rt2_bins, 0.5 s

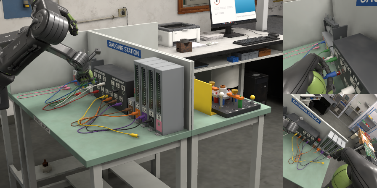R 301 -167 440, 0 0 -100, 100 0 0, 96, tips 15 -12 123, 21 106 124, 4 106 125, -13 107 122, -28 104 102. L 600 211 96, 47 2 -88, 0 -100 -2, 2, tips 17 -34 106, 18 -58 108, 7 -45 62, -10 -43 56, -22 -42 51. Base. Camera -246 -1670 710, 49 81 -31, 85 -52 -3

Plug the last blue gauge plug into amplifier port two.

0 128 128 128 128 128 128 0 128 128 128 128 128 128 128 128 128 128 128 128 128 128 128 129 129 128 128 128 128 255 128 128 128 128 128 128 128 128 128 128 128 128 128 128 128 128 128 128
